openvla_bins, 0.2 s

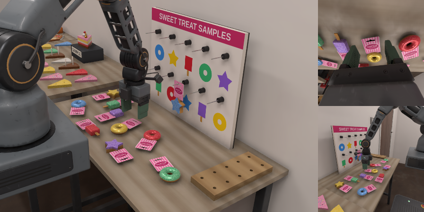R -83 16 1162, -3 90 43, 75 30 -59, 66. Camera 571, 3 -90 -43

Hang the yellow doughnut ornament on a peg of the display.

127 144 136 128 128 128 178
